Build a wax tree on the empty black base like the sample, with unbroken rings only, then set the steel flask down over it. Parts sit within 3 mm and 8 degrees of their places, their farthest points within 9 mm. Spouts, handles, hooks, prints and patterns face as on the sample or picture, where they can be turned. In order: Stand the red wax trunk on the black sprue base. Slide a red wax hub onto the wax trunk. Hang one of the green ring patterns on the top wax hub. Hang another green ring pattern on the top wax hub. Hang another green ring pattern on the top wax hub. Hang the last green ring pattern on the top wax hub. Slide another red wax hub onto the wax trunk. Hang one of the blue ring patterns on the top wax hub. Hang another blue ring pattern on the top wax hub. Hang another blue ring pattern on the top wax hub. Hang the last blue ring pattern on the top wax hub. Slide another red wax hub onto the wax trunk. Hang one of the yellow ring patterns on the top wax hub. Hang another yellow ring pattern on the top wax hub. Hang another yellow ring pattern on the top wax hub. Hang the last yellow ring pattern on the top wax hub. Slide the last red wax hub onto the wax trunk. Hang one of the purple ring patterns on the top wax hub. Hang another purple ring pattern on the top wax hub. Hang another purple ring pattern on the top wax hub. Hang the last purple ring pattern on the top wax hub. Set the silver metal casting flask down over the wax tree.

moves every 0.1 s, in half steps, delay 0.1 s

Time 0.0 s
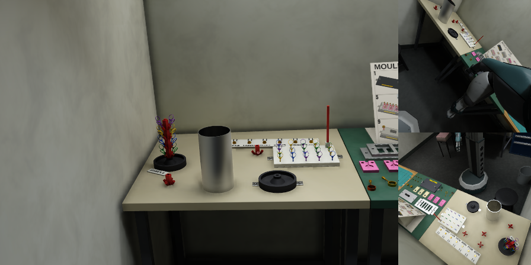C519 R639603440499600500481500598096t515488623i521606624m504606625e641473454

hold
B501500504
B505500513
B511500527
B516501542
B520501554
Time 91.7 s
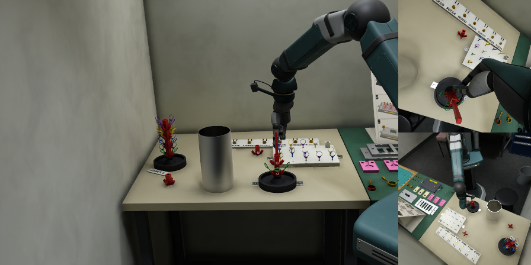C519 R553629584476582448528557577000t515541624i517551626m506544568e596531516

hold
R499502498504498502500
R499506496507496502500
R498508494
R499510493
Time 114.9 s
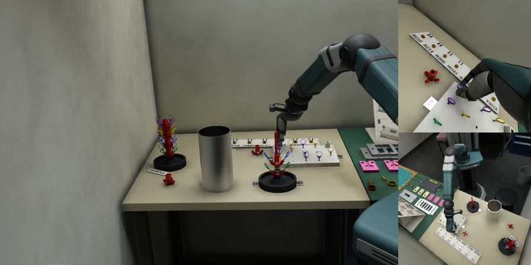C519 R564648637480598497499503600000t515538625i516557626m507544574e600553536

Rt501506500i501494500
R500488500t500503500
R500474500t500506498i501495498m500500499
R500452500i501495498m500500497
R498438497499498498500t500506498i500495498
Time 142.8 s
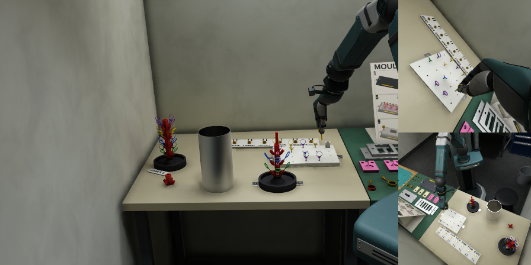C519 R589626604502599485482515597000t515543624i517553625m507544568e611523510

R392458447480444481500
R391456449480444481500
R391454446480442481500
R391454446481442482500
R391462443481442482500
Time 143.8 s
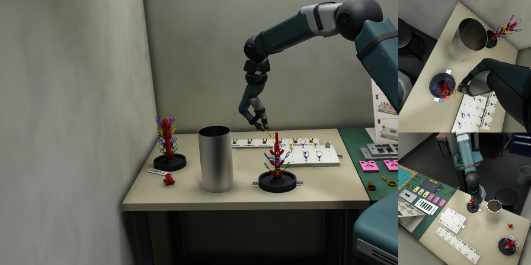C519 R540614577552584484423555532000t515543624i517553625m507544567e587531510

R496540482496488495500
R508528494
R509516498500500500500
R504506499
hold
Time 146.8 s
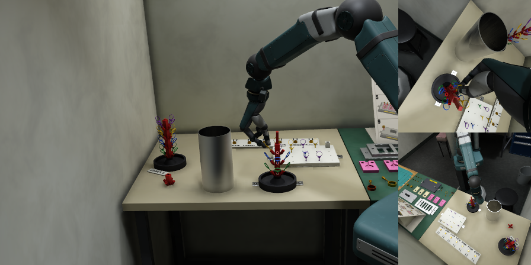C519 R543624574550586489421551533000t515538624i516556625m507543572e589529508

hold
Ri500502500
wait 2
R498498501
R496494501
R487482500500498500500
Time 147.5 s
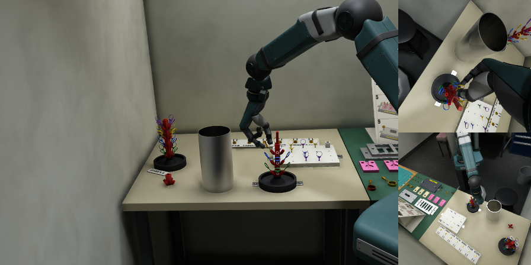C519 R543623574550586489421551533003t515533624i516560625m507544574e589529508

R480470503
R480464513501502502500
R490468526504510505500
R514484550507526509500
R539502571510540513500
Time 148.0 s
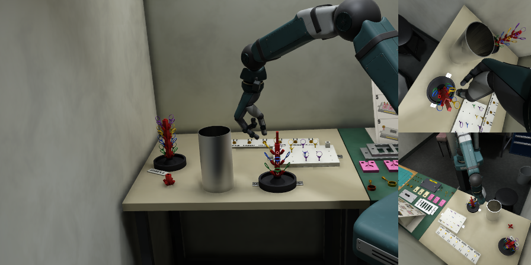C519 R540616580547588487422547540003t515533624i516560625m507544574e589529509

R555518589512550516500
R561526597515554519500
R565532599516556520500
R565534599516554520500
R567536598517552522500
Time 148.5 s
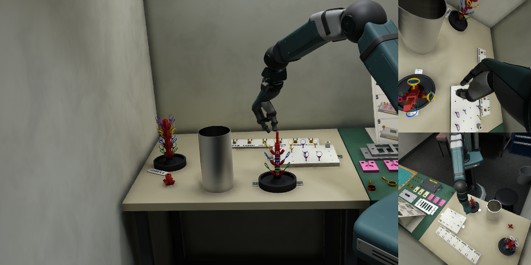C519 R554623603524595481444530577004t515533624i516560625m507544574e596533518

R567538598517552522500
R567540598517550522500
R566542596517548522500
R562548588517544522500
R556554578516538520500
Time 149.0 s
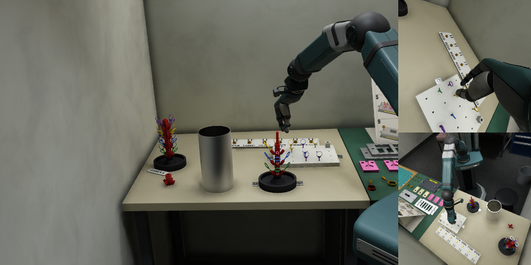C519 R569634628498599490479510597004t515533624i516560625m507544574e602542529

R538560551511524514500
R521560527506512508500
R510550510
R505538503
R503522500
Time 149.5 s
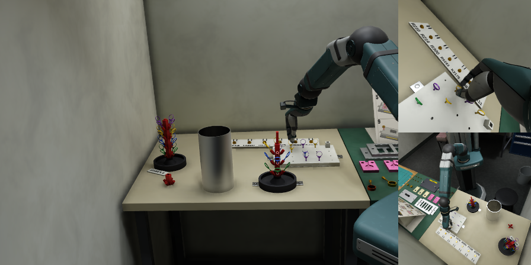C519 R574648636490599495490504599004t515533624i516560625m507544574e604550535

R500508500
R500500500500500500500
R500500500
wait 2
Rt500505500i500496500
hold
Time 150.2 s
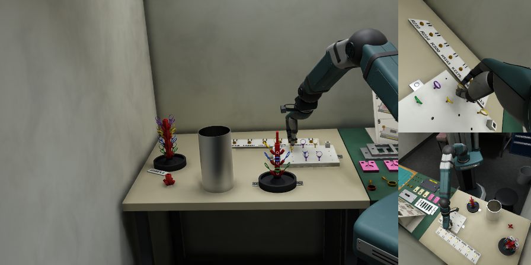C519 R574648636490599495490504599002t515534624i516560625m507544574e604551535

Rt500505500i500495500
Rt500504500i501495500
Rt500504500i501495500
Rt500504500i501495500
R500498500t500502499i500497499
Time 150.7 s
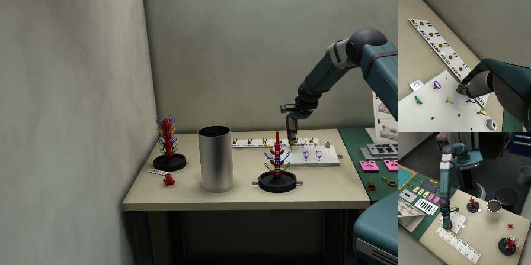C519 R574648636491599495490504599000t515540625i517553626m507544574e604551535

R500486500t500505498i500494498m500500498
R500470500i501494498m500500497
R499448498m500500497
R499432496498502501500m500500497
R499434483492514509500m500500497
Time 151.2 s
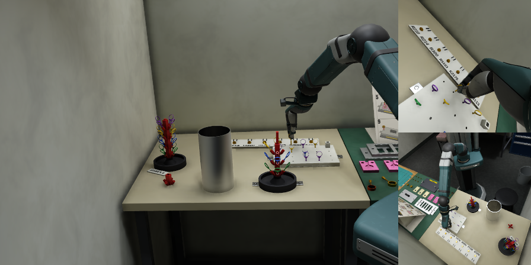C519 R574639635490599495491504599000t515541624i517551625m507544570e604546533

R498446466485530517500
R498462446476546524500
R498472430470558529500m500500499
R498478423467566529500
R496478421468568528500
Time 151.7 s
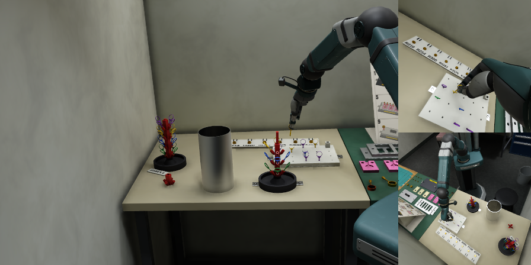C519 R572628621465592485529526592000t515541624i517551625m507544568e606535524

R495478420467568523500
R495478420468568520500
R494478418468570518500
R491480418470570514500
R490480416469568509500
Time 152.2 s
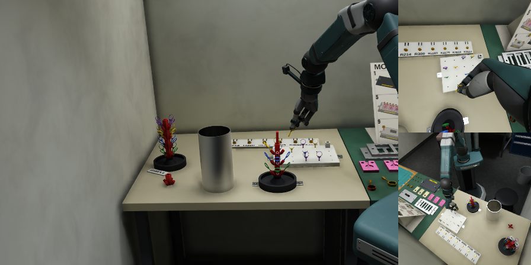C519 R570622600441580492567555550000t515541624i517551625m507544567e606525511

R490482416469568506500
R490480416471568502500
R490478416473566498500
R487480419475562494500
R485486426478556492500
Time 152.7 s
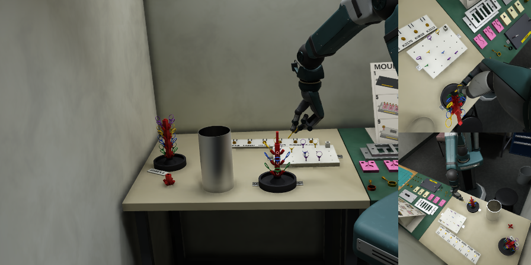C519 R568617579439579510579561491000t515541624i517551625m507544567e606518500

R478502446484540492500
R476516466489524493500
R478524485
R485520497
hold
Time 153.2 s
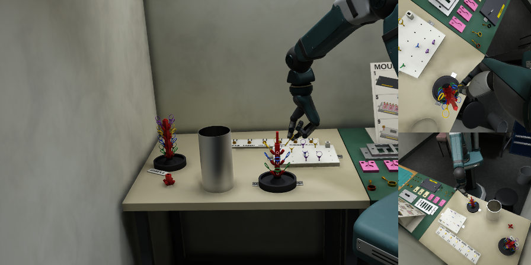C519 R563620571446582515577556470000t515541624i517551625m507544567e603518499

R498504501
hold
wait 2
R500504500497502500500
R500508500496502498500
R497510500
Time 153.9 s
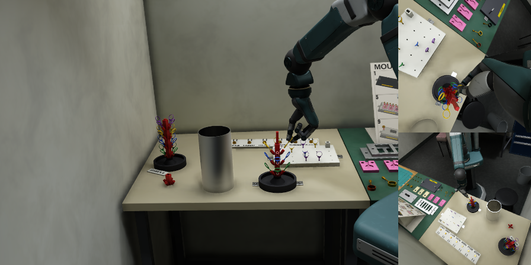C519 R563621571446583515577555469000t515541624i517551625m507544567e602519500

R494508499
R490506500499498498500
R486506501
R486506501500496500500
R487506500
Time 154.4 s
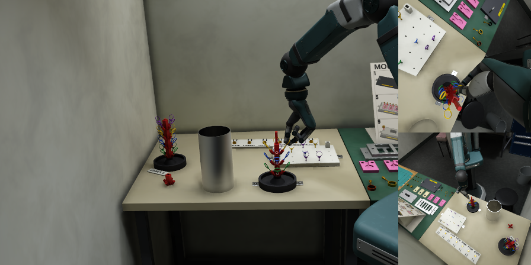C519 R560623572447584513578555470000t515541624i517550625m507544567e601520502

R490508500
R490508500500498500500
R493506501t501505499
hold
hold
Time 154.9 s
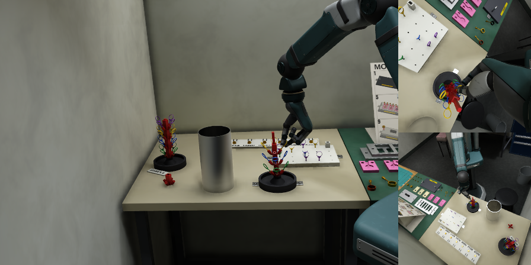C519 R558624571446583512578555471000t515541624i517551625m507544567e600521502

hold
R504502499499512498500
R507500499499524496500
R510500500499520498500
R508502501500510500500t501504499i500497499
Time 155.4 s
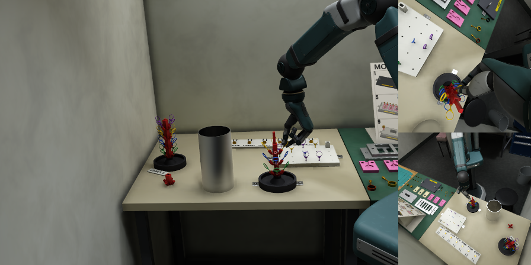C519 R559624572449584518575554462000t514541624i517551625m507544567e600521502

Rt501501499i500500499m500500502
R503500500t501496500i499505500m500500505
Rt501493500i499509500m499500506
Rt501493500
hold
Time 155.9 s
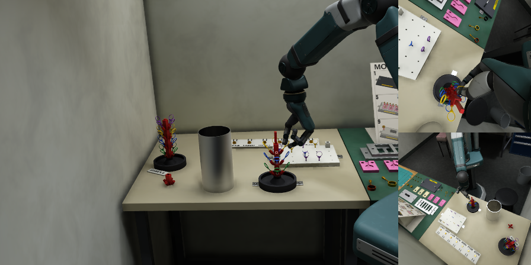C519 R560624572449584519575554461001t515535624i516558625m506544573e600521502

Rm500500501
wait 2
R503498500
R504494499
R513480497500502500500
R523468497500504500500
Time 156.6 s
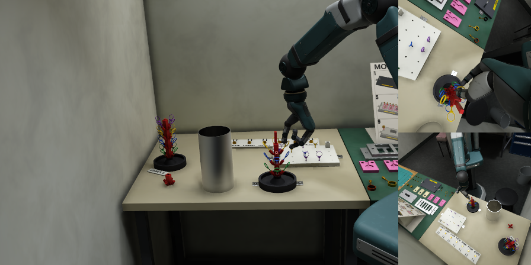C519 R561624572449584519575554461004t515533624i516560625m506544574e601520501

R532466505502498503500
R535474518507488505500
R538492541512474509500
R539510559517460509500
R537522570522450508500
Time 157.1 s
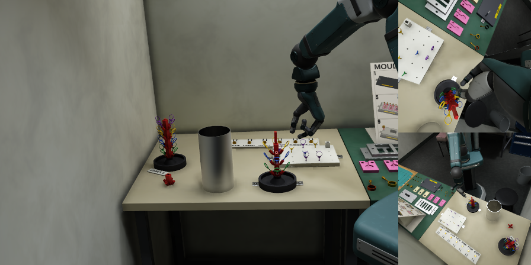C519 R569618577444581517576559473004t515533624i516560625m506544574e606518500

R534526572524446504500
R534526575527444502500
R535524577527442499500
R537524576529442495500
R535524574528442490500
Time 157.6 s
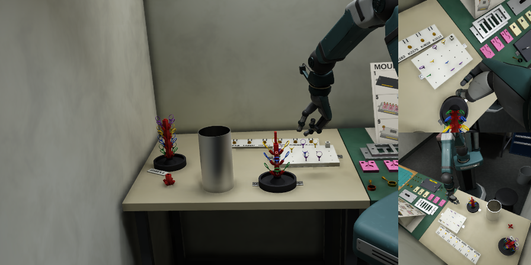C519 R578624595437578504576560525004t515533624i516560625m506544574e609523509

R534526575530442486500
R534526575530442484500
R534526575531442481500
R531526575531442478500
R530526573530442474500
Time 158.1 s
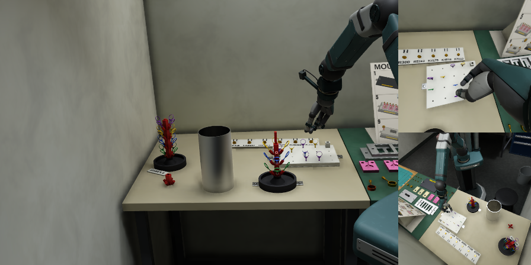C519 R587631614449586494557538573004t515533624i516560625m506544574e612530520

R529524572530444471500
R528528567529448469500
R524536560528454471500
R516546543521468478500
R509552524511482489500
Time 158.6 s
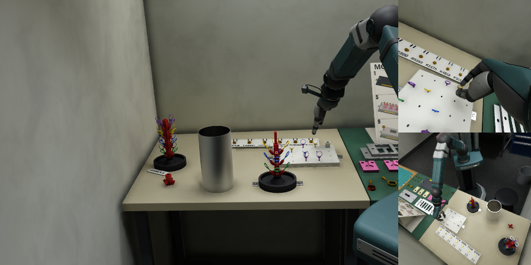C519 R595640632476597499521506598004t515533624i516560625m506544574e613540529

R505548509
R501538502502498499500
R500522500
hold
hold
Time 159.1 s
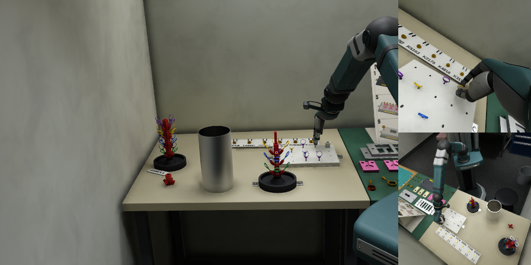C519 R595648633478598501518503598004t515533624i516560625m506544574e613544533

hold
Rt500505500i500496500
hold
Ri500495500
Rt500504500i501495500
Rt500504500i501495500
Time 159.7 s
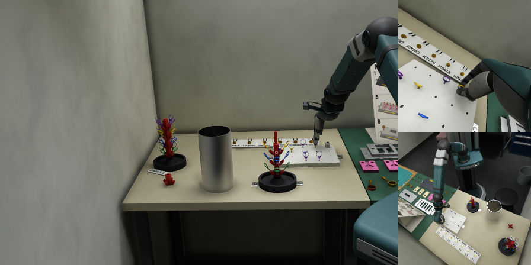C519 R595648633478598501518503598000t515538624i516555626m506544574e613544533

Ri501496500
R500492500t500503500
R500480500t500504499i500494498m500500499
R500462500t500505499i500493498m500500497
R500442500t500505498i501494498
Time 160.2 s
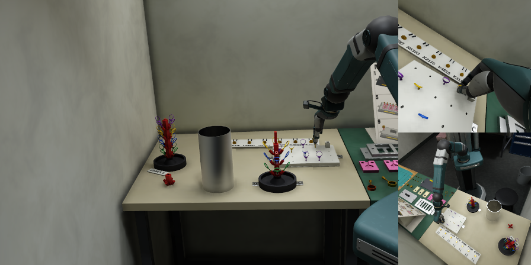C519 R595646633478598501518504598000t515540625i517551626m506544574e613542531

R494432492499492496500m500500497
R484436480496480488500m500500497
R469446461490462477500m500500497
R457454445488446469500
R447458433486432463500
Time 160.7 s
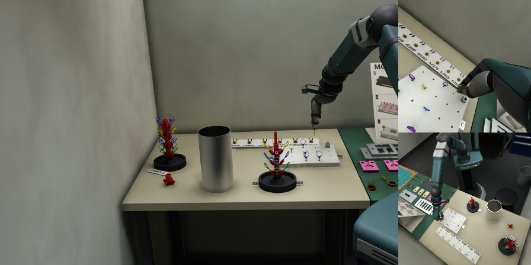C519 R590629625494599492494508600000t515541624i517551625m506544569e611534524

R443462428486426463500
R442466426484424464500
R441468425486424466500m500500499
R441466422487420467500
R441464422486418470500
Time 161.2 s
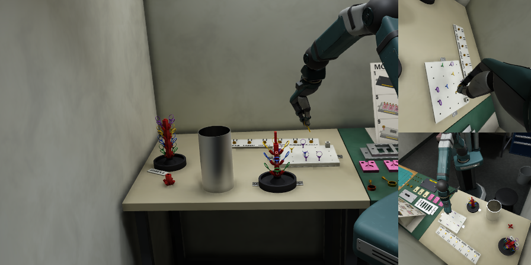C519 R578620606532594490439528574000t515541624i517551625m506544568e605527515

R444466422485418471500
R444468422486418473500
R445470421487416474500
R447472417487414477500
R450478417485412478500
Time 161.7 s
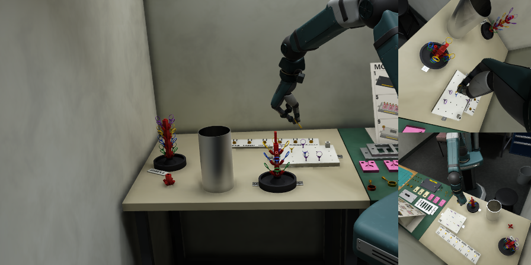C519 R567612589552585511415549519000t515541624i517551625m506544568e600522505

R450486417484410480500
R453496418484410480500
R456506418484410482500
R461518421482412484500
R464528429482416486500
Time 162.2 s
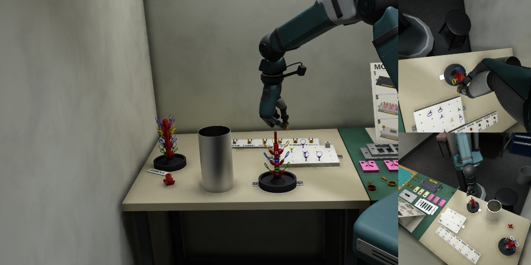C519 R554611567542580543443560444000t515541624i517551625m506544568e595520497

R470536450484430490500
R481542476488454494500
R493538498493476498500
R499528508
R502514509500500500500
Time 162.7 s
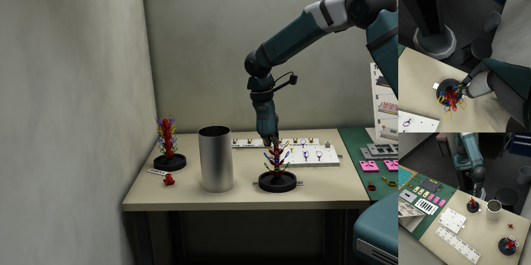C519 R549619561529582549472557422000t515541624i517551625m506544568e591522499

hold
R501502502
hold
R500500500
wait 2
R500504500500496500500
R498508501500494500500
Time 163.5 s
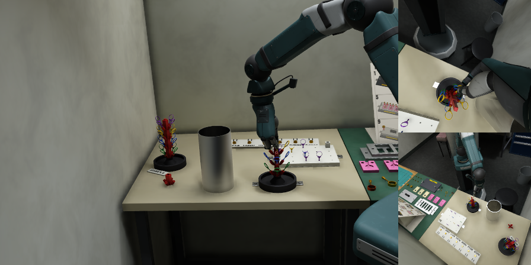C519 R549621562529582549471557423000t515541624i517551625m506544568e590523499

R498510504
R499510506
R505508509
R506506511500502500500
R506506513500504500500
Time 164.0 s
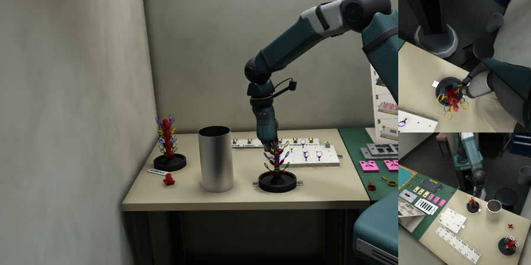C519 R549623563528582550473556422000t515540624i517551625m506544568e590524501

R504508512
R503508510
R503508508
R502506506500502500500
Ri500497499
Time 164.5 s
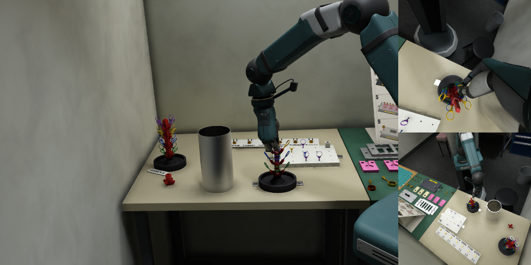C519 R550624565529582549472556422000t515541624i517550625m506544568e589525502

Rt501504499
Ri501496499
Rt501505499
hold
hold
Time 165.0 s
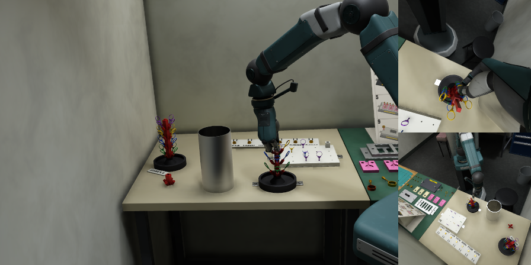C519 R550624566529582549471556423000t515541624i517550625m506544568e589525503

R499500498500504500500
R499500496499508498500i500495499
R499500493
R499502493t501504499i500498499m500500502
R498500494t501502500i500499500m500500504
